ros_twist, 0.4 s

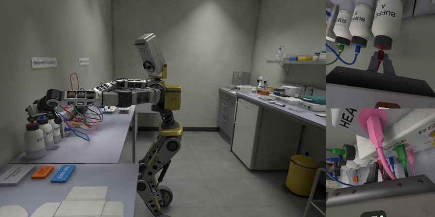R 583 211 115, 56 49 -67, 2 -82 -58, 16. L 634 488 198, 72 -39 -57, 48 88 0, 16. Base. Camera 63 1418 489, -5 -97 -24, -100 4 3

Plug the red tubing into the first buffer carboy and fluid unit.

right_twist: {linear: {x: 0.014, y: -0.003, z: 0.001}, angular: {x: 0.00, y: 0.00, z: 0.00}}
right_gripper: {position: 0.000}
left_twist: {linear: {x: 0.000, y: 0.000, z: -0.017}, angular: {x: 0.00, y: 0.00, z: 0.00}}
left_gripper: {position: 0.000}
cmd_vel: {linear: {x: 0.000, y: 0.000}, angular: {z: 0.000}}
